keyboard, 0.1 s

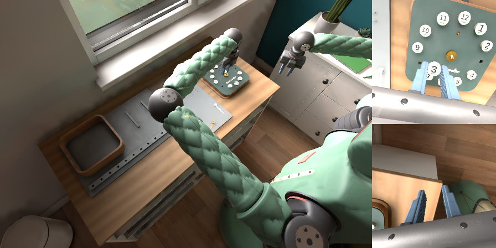R 553 878 805, 0 100 0, 92 0 -40, 30. L 221 863 799, 1 100 -1, 75 0 66, 23. Base. Camera 968, 1 88 48, 100 -1 0

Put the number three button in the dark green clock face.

L> d19 f4 w19 x23
